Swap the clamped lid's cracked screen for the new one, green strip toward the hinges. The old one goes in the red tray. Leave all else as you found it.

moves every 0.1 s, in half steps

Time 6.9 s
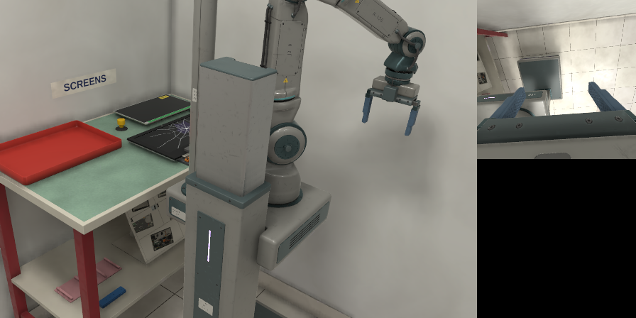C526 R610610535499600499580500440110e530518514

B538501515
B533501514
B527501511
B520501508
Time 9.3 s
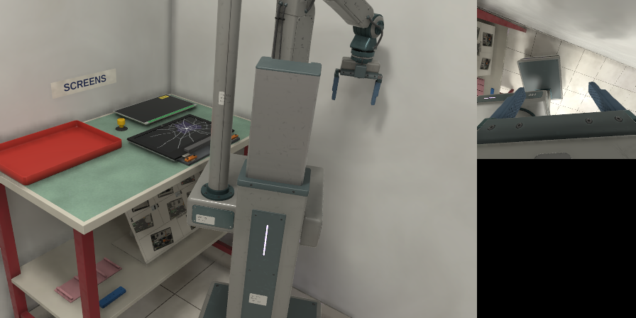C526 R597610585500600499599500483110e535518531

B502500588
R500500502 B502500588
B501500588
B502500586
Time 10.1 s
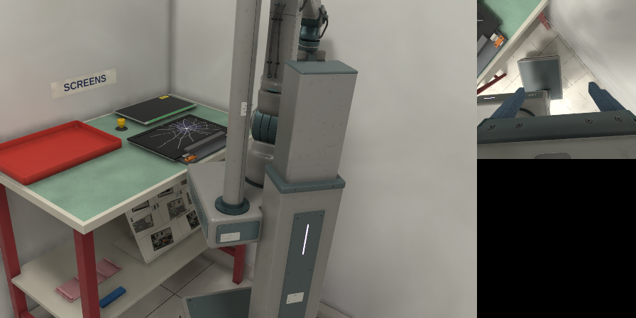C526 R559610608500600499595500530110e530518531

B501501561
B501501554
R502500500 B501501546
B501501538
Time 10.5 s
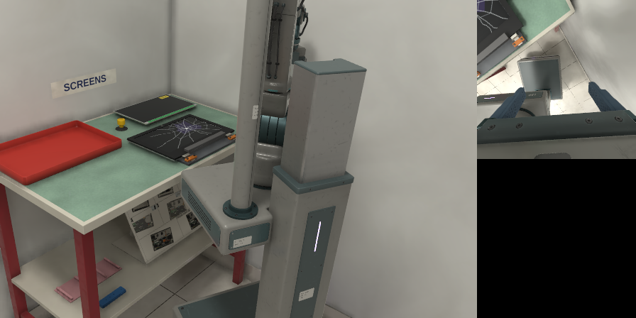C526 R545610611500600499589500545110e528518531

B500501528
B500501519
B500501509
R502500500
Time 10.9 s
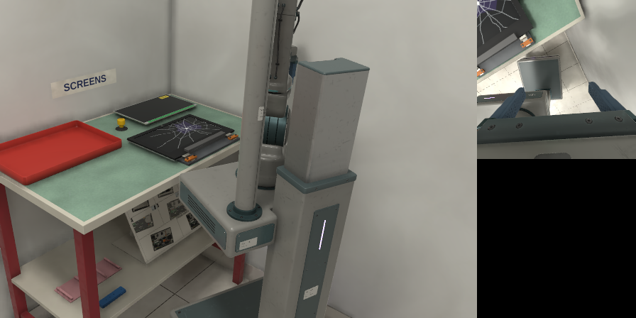C526 R539610611500600499586500551110e528518530

hold
hold
hold
hold
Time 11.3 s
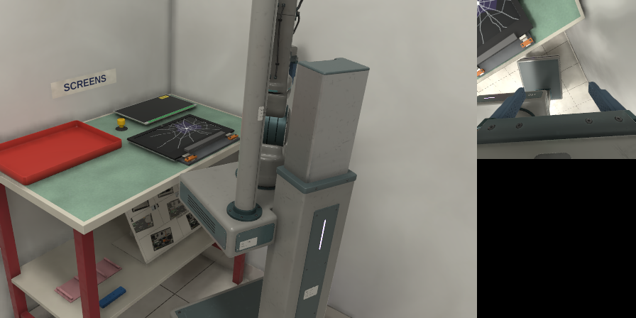C526 R540610611500600499586500550110e528518530

R485508496500508500460 B500500500
R469518492500518500460
R452526487500528500460
R446530484500534500464
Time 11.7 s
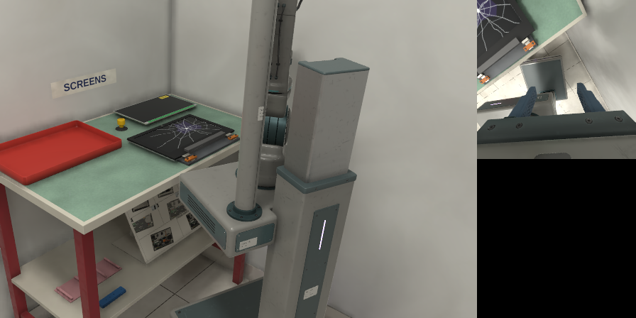C526 R534613610500600499591500540070e527518530

R442532483500536500500
R440534483500538500500
R440534485500538502500
R442534485500536502500
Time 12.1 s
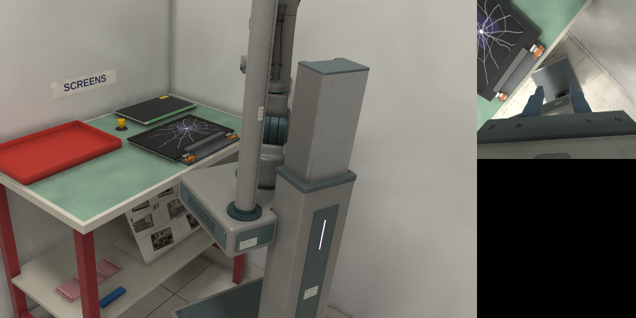C526 R522620607500600499599500515044e526518530

R442534483500536500500
R440534483500536500500
R440534485500538502500
R440532485500538502500
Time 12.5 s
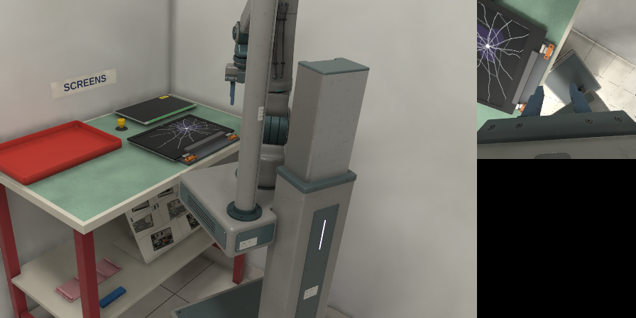C526 R510627604500600500599500490044e525518533

R442532485500538500500
R440532485500536500500
R440534485500536502500
R442534483500536502500
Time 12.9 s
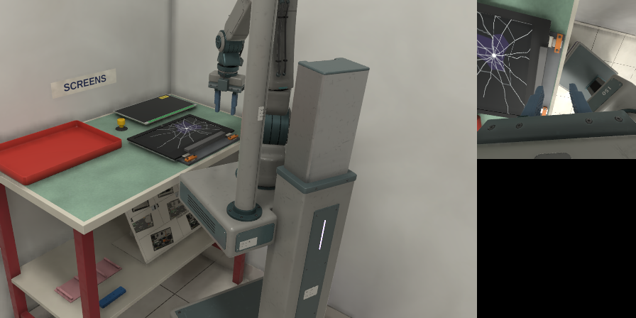C526 R497634601500600500593500464044e524518539

R444532484500536502500
R446530486500534500500
R456522489500526500500
R471516491500518502500
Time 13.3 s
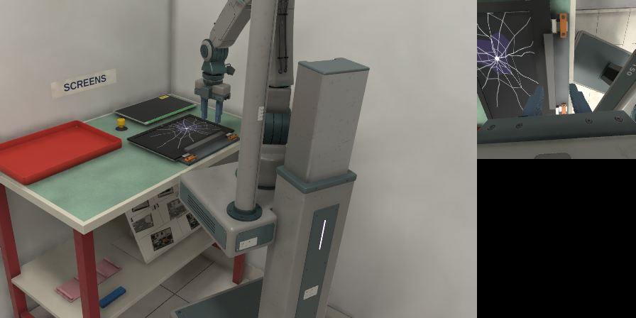C526 R486640598501600500583499444044e523519547

R485508496500510502500
hold
hold
hold
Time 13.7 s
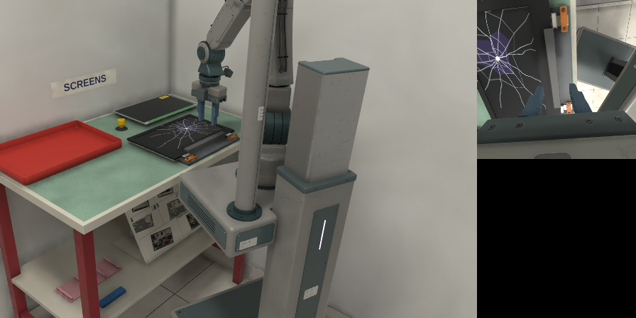C526 R484641598500600500580500441044e522519548

R500514502
R499532506
R497554508
R495566509
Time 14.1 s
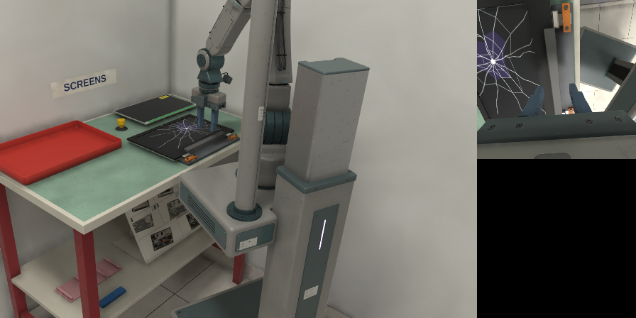C526 R484649599500600500580500441044e521520555

R497566506
R498554504
R500534500
R500520500
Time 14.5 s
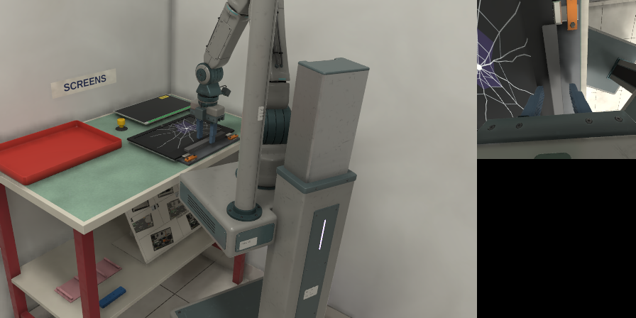C526 R484659599500600500580500441044e518524567

hold
hold
hold
R500500500500500500460
R500500500500500500460
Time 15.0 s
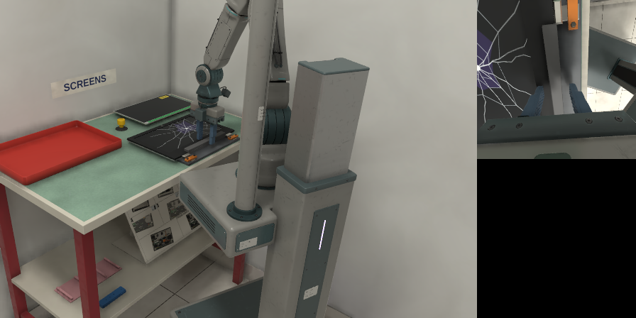C526 R484659600500600500580500441035e517525568

R500500500500500500465
hold
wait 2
R500490500
R500476498
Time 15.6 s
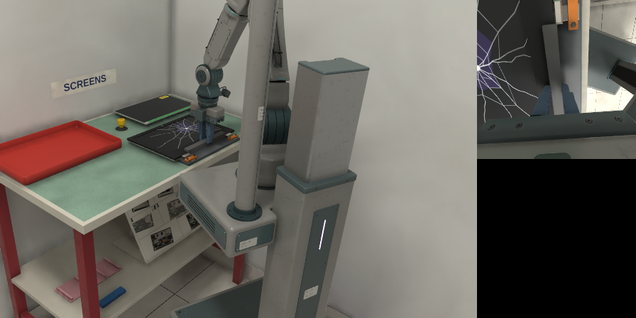C526 R484659600500600500580500441019e517525568

R498458496500500498500
R493448489498500496500
R477454474495498493500
R459462454493500491500
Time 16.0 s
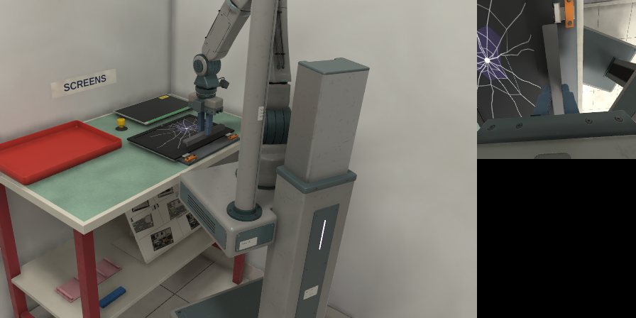C526 R482650597503600498581497441019e519522559

R438480435493500491500
R427494424493500491500
R422502418493500491500e464510520
R422502418491500491500e459514525
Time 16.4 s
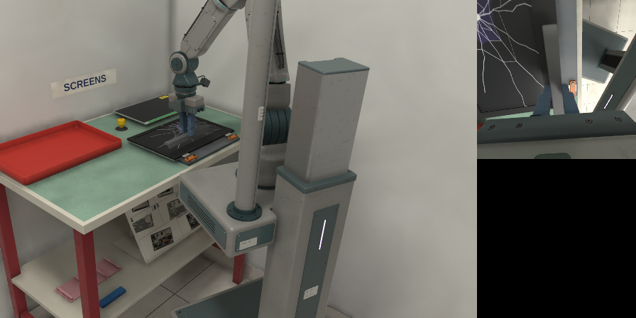C526 R468647583510599494580488441019e513522559

R422500418491500491500e452518524
R420500419491500491500
R420500419493500491500
R422500418493500493500
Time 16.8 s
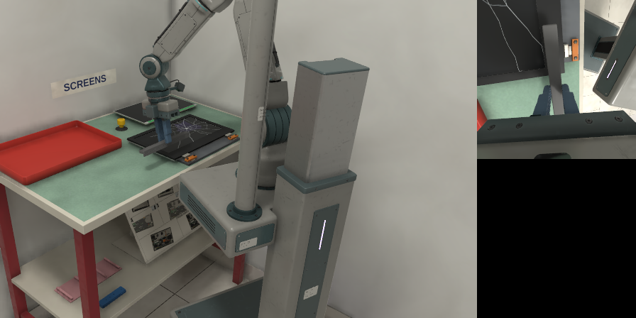C526 R451648566517598489579480442019e502526563

R422500418493500493500
R422504420491500491500
R429516426491500491500
R438532437493500493500e423548517
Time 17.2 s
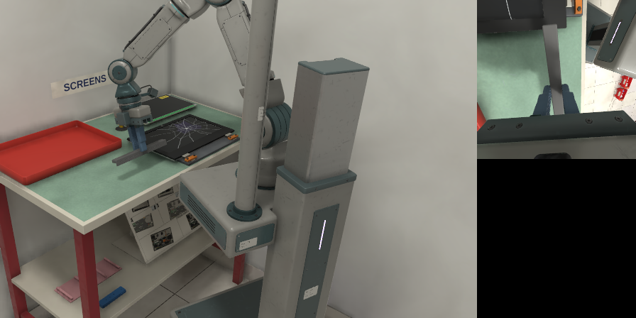C526 R435649551523596484577472443019e487533565

R459548456496500496500
R475558477
R491552491
R498538496
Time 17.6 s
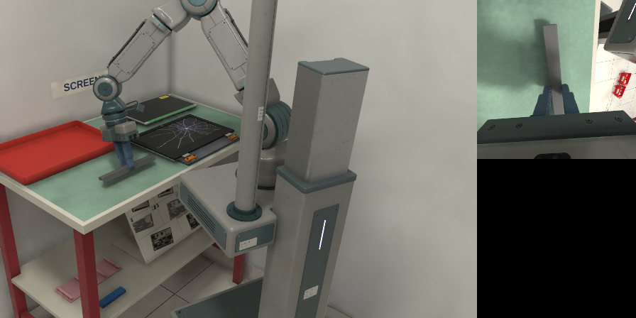C526 R429660544525595482577469444019e476541568

R500524502
R500514502500500500511
R502506500
hold
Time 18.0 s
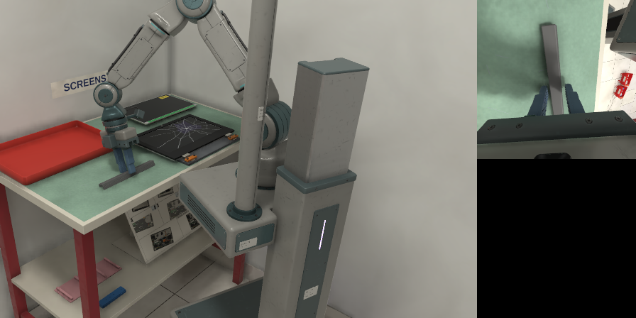C526 R429663544525595482577469444030e474543569

hold
hold
hold
R496484504
R493464509500500502500
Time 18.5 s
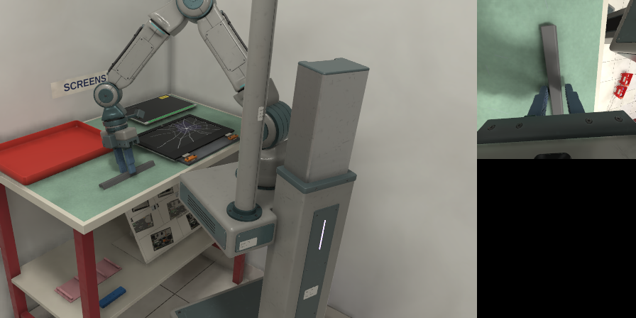C526 R429662544525595482577469444030e474543569

R498446520502500504500
R512444533507500507526
R538458554507500509500e566456496
R561478572507500509500e575458501
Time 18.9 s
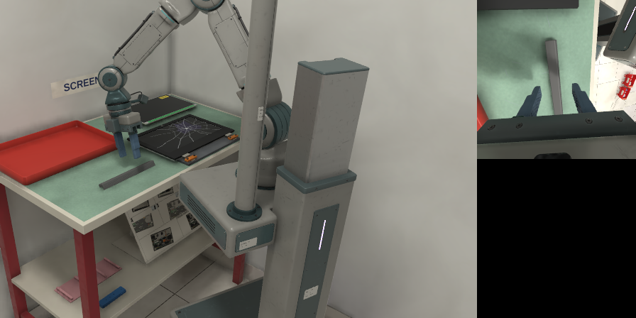C526 R431652551520597485578475443056e484535567

R576492584507500509500e577462501
R580496585507500509500
R583496587507500509500
R583498589509500509500
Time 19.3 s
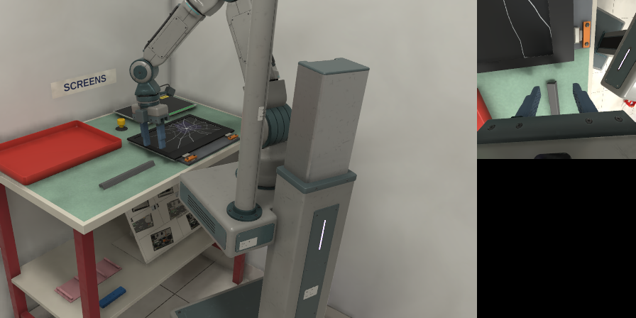C526 R448651568514598489580483442056e500528566

R583498587509500509500
R582498585509500509500
R583496587507500511500
R581498587507500509500
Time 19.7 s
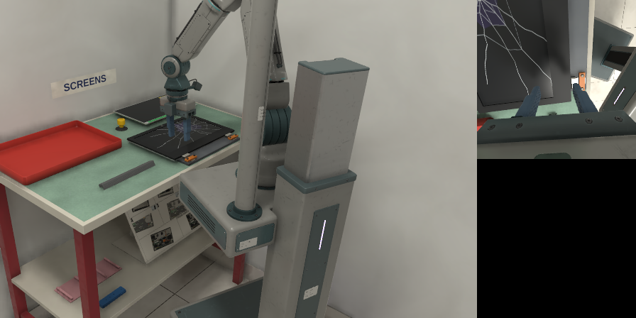C526 R465650585506600495581492441056e512523562

R576502582507500509500
R569512575509500509500e536498512
R551530555
R532548533
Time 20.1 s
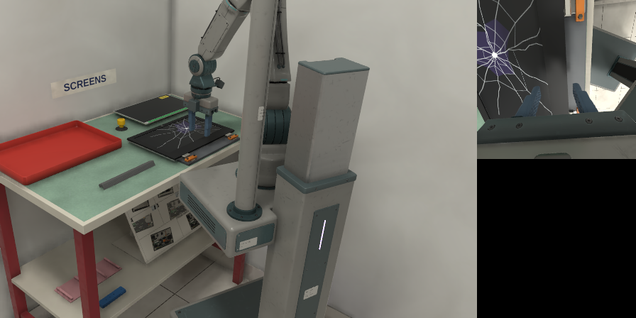C526 R479653600500600500581500441056e519523565

R512548515500500500500
R502536504
R500522500
R500516498
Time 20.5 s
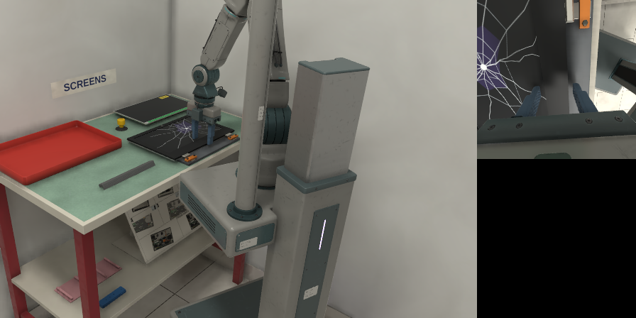C526 R481661602500600500581500441056e516526572

hold
hold
R500504500500500500500
R500504500500500500460
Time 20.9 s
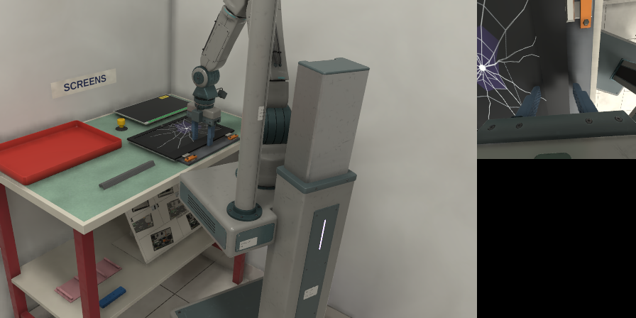C526 R481661602500600501581501441056e516526573

R500504498500500500460
R502504498498500498460
R500504500498500498490
R500504500498500498490
R500504500500500498490
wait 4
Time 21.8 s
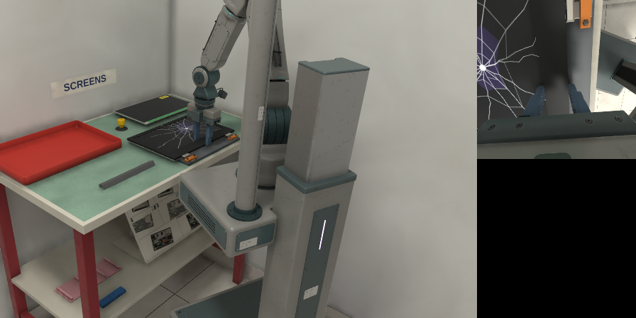C526 R481661602500600501581501441041e516526572

R500494500
R500482500
R500462498
R497448494
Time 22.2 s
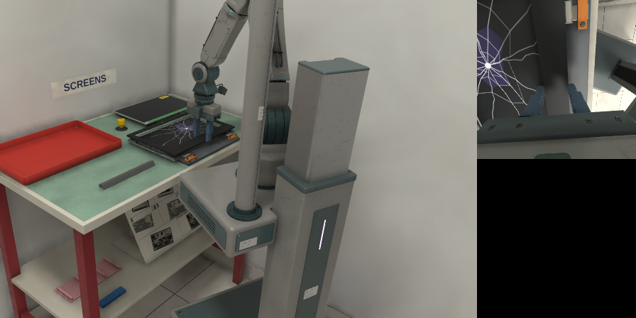C526 R481656602500600501581500441041e517525569

R490450479
R477458456
R463476428
R453492407
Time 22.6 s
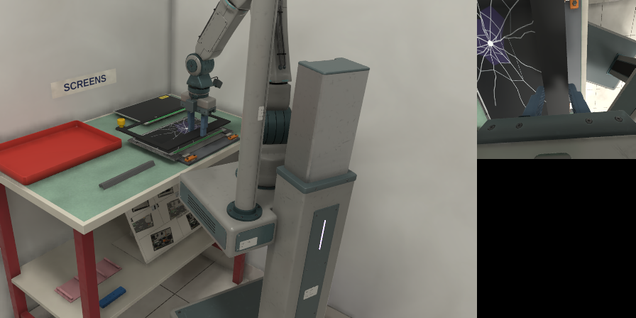C526 R475649591501600501581500441041e518521558

R448500397
R446502396
R446502396
R446502396
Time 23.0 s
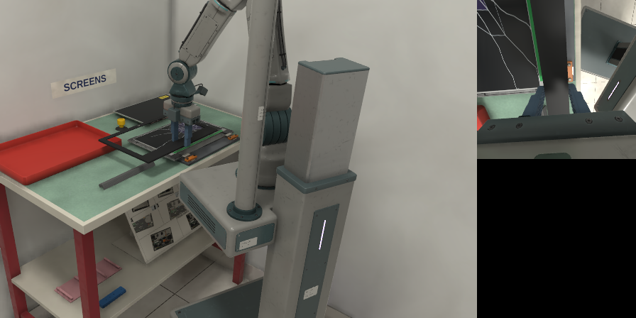C526 R464650570501600501581500441041e514520551

R445500394
R444500396
R444500396
R446500396e458512503
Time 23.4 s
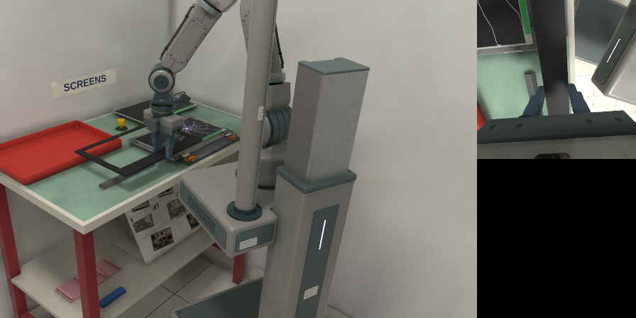C526 R452650548501600501581500441041e507521549

R448500397e454514501
R449502403496500502500
R456512418
R469524441498500500500
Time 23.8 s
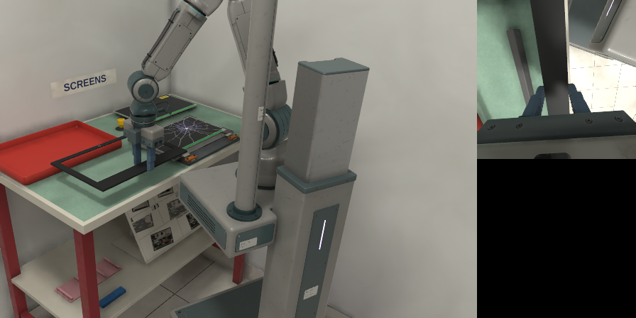C526 R442651530500600500581500441041e497524549

R484544468
R492560487
R500558498e450522488
R500542500e465514480
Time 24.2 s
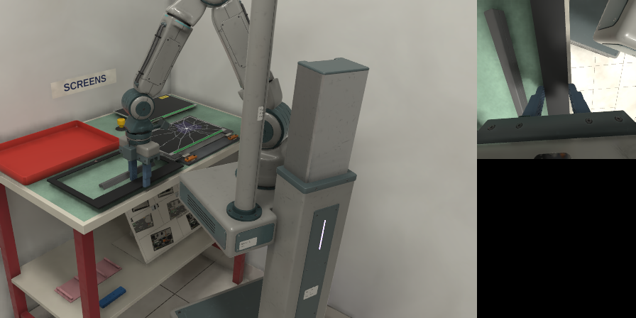C526 R440662528501600500581500441041e485529549

R500524500e482506480
R500516502500500500513e488504487
hold
hold
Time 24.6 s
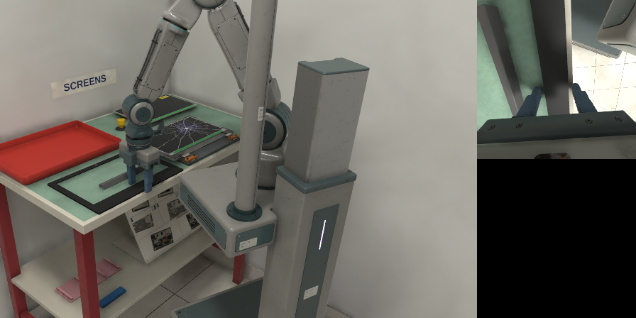C526 R440665528500600500581500441054e482531546

hold
hold
hold
R500482500
R500462502
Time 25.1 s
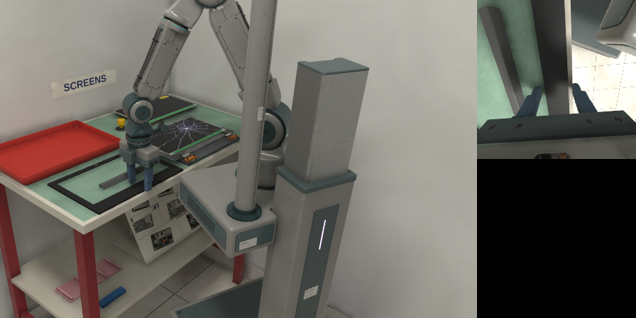C526 R440663528500600500581500441054e483530546

R495440513
R489432529500500500492
R478446557
R471468580
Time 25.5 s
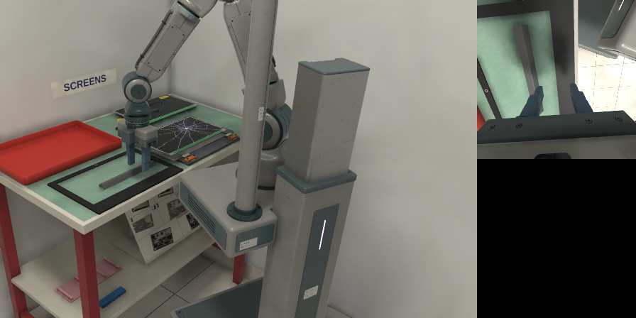C526 R438651536500600500581500441046e493525547

R463486597500500500500
R460492603
R460496605
R460496605e486518554
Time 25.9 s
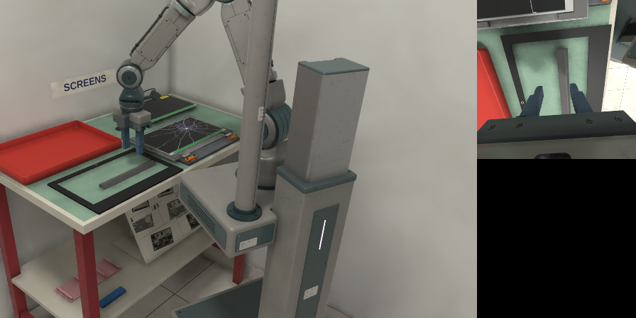C526 R430650557500600500581499441046e493527556

R460496607e486520556
R460496607e486524554
R460496605e486526550
R460496605e484528550
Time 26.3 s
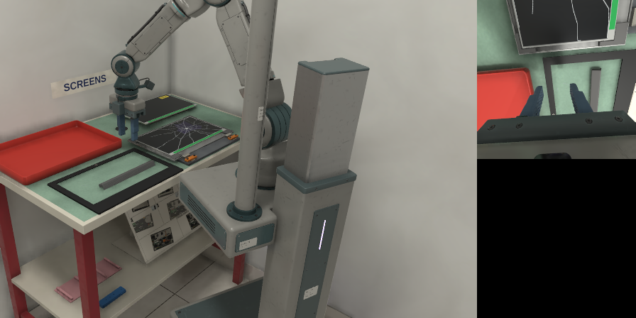C526 R422649579501600500581499441046e490532567

R460494607e484530550
R460496605500500502500e482534550
R460496605e482538550
R460496607e480542551
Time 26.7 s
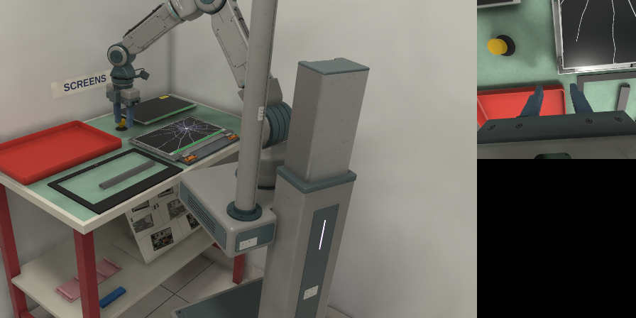C526 R415648601500600499581500441046e486539578

R460496605e477546549
R462496603e477548547
R464496591e479546541
R470496576e480542533
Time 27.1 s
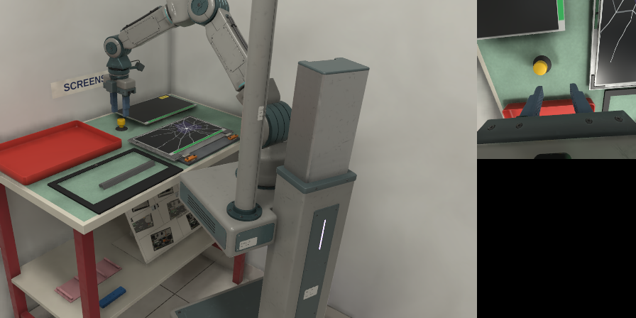C526 R408647620500600499581499441046e481549587

R480498553e486532522
R488498536
R494498517
R499500506
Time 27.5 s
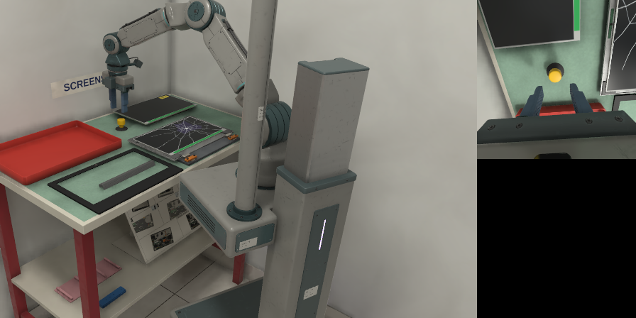C526 R406647627500600500581500441046e479554591

hold
hold
R502512504
R503524508
R505544511
